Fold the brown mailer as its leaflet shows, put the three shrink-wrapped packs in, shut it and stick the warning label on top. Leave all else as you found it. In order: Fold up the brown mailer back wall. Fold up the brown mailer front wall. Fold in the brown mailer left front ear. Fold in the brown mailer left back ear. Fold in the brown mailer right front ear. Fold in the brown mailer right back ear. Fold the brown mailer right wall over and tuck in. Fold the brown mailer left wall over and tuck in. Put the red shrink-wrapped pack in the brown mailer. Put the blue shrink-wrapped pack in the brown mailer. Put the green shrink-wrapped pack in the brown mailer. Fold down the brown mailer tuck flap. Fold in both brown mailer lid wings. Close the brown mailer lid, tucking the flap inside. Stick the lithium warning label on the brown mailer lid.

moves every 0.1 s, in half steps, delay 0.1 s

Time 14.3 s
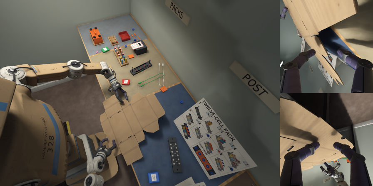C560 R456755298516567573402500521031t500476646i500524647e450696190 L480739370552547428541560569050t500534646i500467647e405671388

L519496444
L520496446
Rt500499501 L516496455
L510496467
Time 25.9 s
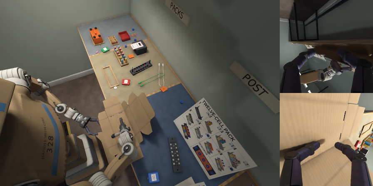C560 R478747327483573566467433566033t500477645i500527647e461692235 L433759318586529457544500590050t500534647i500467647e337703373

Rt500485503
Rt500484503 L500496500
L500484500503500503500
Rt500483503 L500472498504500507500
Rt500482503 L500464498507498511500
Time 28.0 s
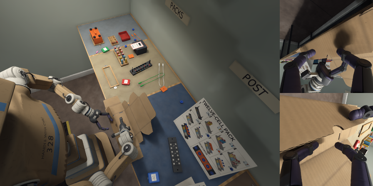C560 R478746327484573567467432566036t500474645i500527647e461692235 L456740323571565474535500594048t500532646i500467647e360702380

L514508505
Rt500482503 L507506502500500502500t500506501
L502502500
L498498499500500500500
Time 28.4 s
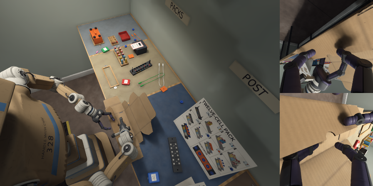C560 R478746327484573567467432566036t500474645i500527647e461692235 L458742324570567474535500594047t500531645i500467647e363702379

L490492494500500498500t500507501
L477486489499500494500
L466484486498500492500
L459486483496502491500t500504501
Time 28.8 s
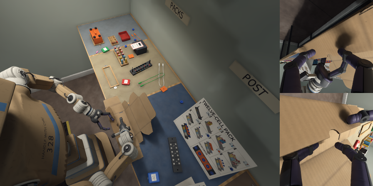C560 R478746327483573567467432566036t500474645i500527647e461692235 L457740323571566474535500594051t500534646i500467647e360702380

L454492480496502491500t500503501
Rt500482503 L455502484496502491500t500501501
L458508488495502489500t500499500
L463510491497504488500
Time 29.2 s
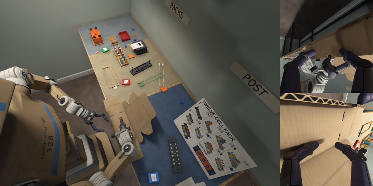C560 R478746327484573567467432566036t500474645i500527647e461692235 L447738320575560471536500593054t500538647i500467647e350702379

L469510493498504490500t500497499
L483506496t500497499
hold
Rt500483503
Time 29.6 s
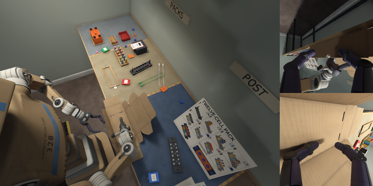C560 R478746327484573567467432566036t500474645i500527647e461692235 L441741318578554468538500593051t500535646i500467647e342701379

Lt500499500
hold
hold
L486498510500508498500t500497500i500505499
L471498524497516497500t500490498i500515497
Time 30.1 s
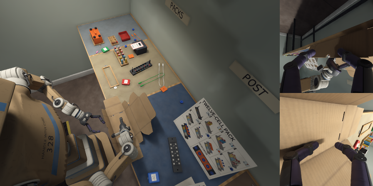C560 R478746327484573567467432566036t500475645i500527647e461692235 L440740318578554468539500592050t500533646i500467647e342701379

L464498538497522495500t500495499i500507499
L460498547497526495500t500502501i500497501
L461498559497530495500t500505501
L464500571497530495500i500494501
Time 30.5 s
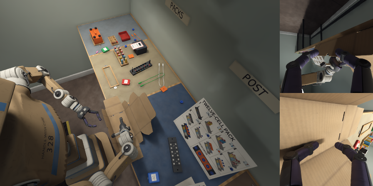C560 R478746327484573567467432566036t500475645i500527647e461692235 L432740327573550454554500584040t500530646i500473646e339691392

L463502587497530497500
L463500595498532500500
Rt500483504 L479498581503530503500
L501494565510526506500
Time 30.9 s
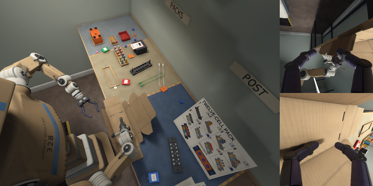C560 R478746327484573566467432566036t500475645i500527647e461692235 L424741346561549438571500570046t500532646i500469647e338675405

L541490558517522510500
L571490555520522516500
L566496535525522519500
L545506516529520520500
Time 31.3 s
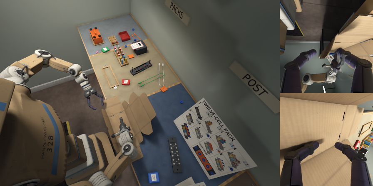C560 R478746327484573566467433566035t500475646i500527647e461692235 L431740358548559435581499559046t500532646i500469647e349672409

Rt500482502 L523520503529516518500
L514524497526514514500
L507516496516508508500
hold
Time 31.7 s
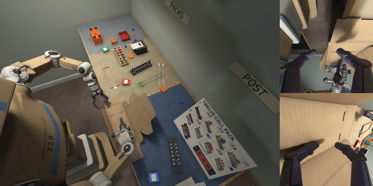C560 R478746327484573566467433566035t500475645i500527647e461692235 L438744360531576443588500548046t500532646i500469647e365672409

L499498496502500501500
Rt500482503
hold
hold
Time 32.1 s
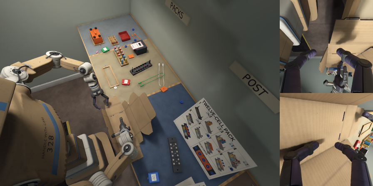C560 R478746327484573566467432566035t500475645i500527647e461692235 L438745360529578445588500547046t500532646i500469647e367672408

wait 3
L499498496
Rt500482502
hold
hold
Rt500482503 L511496477
L523498457
L527498458
